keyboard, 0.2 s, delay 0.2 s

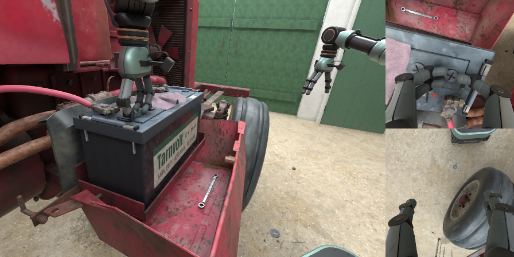R 596 168 918, 0 100 0, -92 0 -40, 126, tips 0 -75 146, 12 74 147, -12 74 147. L -118 158 429, 0 100 0, -19 0 -98, 16, tips 0 20 131, 12 -12 132, -12 -14 131. Camera 1010, 2 40 92, 100 -6 0

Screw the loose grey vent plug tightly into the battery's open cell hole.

L> f1 e3 x15
